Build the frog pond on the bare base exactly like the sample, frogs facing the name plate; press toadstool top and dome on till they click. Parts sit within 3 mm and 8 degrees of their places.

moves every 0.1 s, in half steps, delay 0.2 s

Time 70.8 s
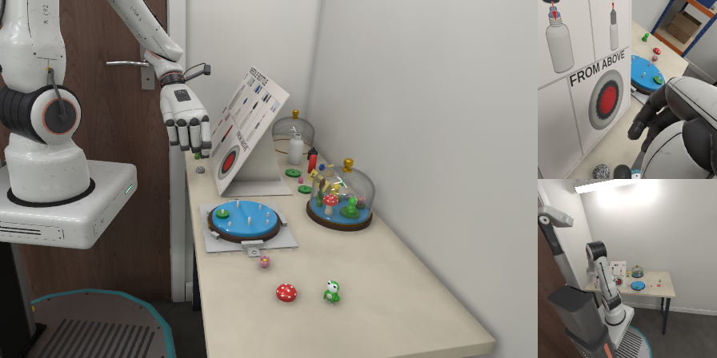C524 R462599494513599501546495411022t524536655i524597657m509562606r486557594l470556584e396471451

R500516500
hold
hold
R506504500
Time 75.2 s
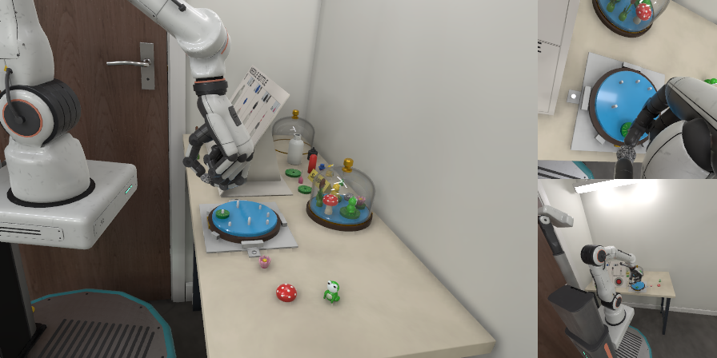C524 R475590435457590501588542479008t524544655i525583657m509564589r486561579l469560572e380471442

R523480456505466485500
R526476462505468485500
R528474474507470486500
R527480485508472488500
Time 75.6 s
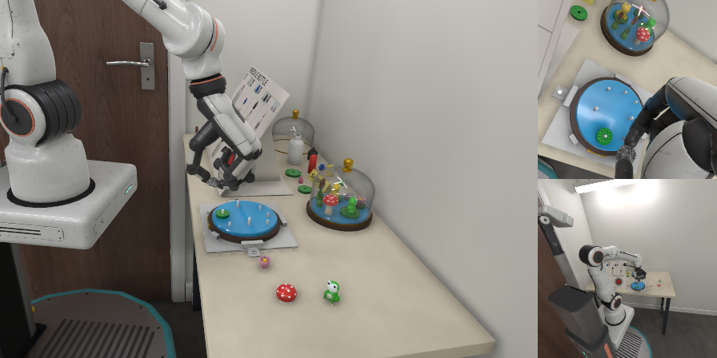C524 R480587425466594495594534502008t524544655i525583657m509564589r486561579l469560572e379471444

R526500491511474488500
R520520493511474488500
R513536494512472487500
R507544496515470487500
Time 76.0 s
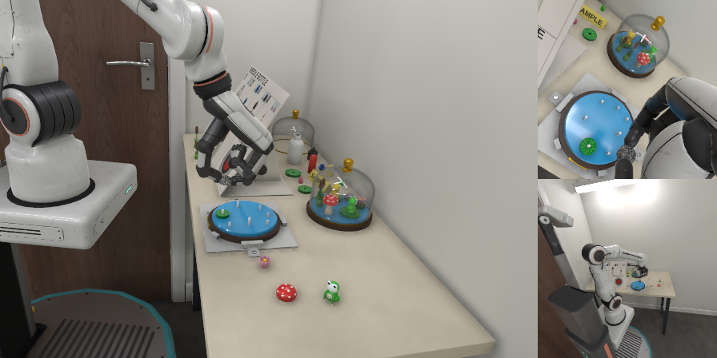C524 R487585421478597496594523527008t524544655i525583657m509564589r486561579l469560572e383470444

R503548497517470489500
R502548499517472489500
R502544499518474490500
R499542498516474491500
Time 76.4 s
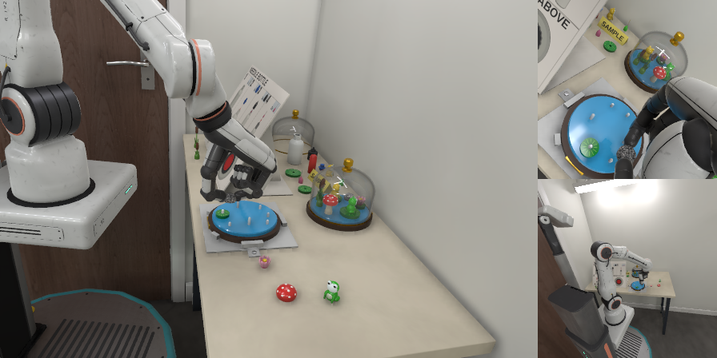C524 R489594421487599502586510549008t524544655i525583657m509564589r486561579l469560572e394470440

R499534498513480494500
R500526500510486497500
R500514500506494498500
hold
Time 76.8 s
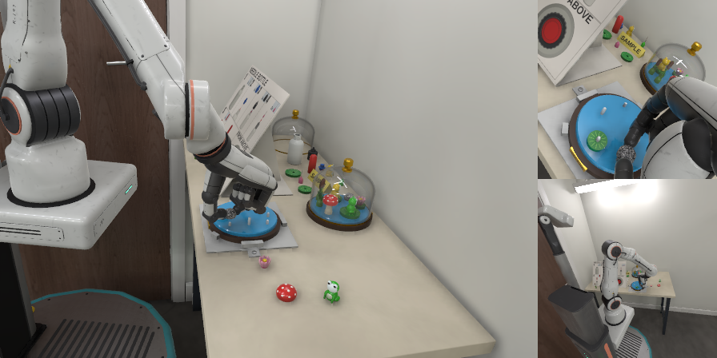C524 R490601422491599511578500563008t524544655i525583657m509564589r486561579l469560572e406472432

hold
hold
hold
R497500503
hold
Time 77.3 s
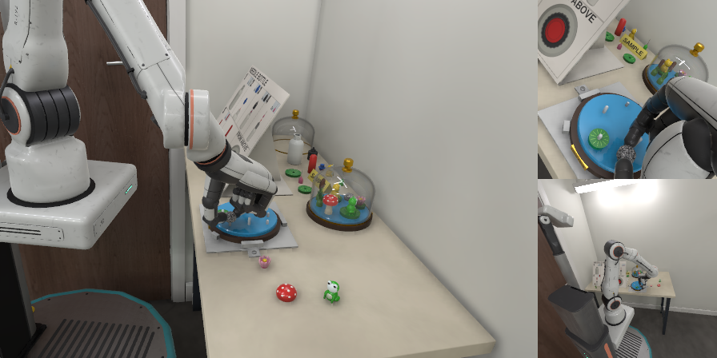C524 R490603422492599513576498565008t524544655i525583657m509564589r486561579l469560572e408473430

hold
hold
R500500500498498501500
R501502502497498505500
R503504503497500505500
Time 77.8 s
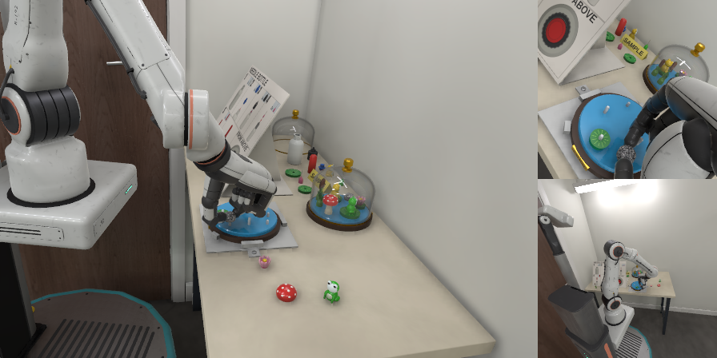C524 R490603422492599513576498565008t524544655i525583657m509564589r486561579l469560572e408473430

R501508502
R497508500
R497508500
R500508500
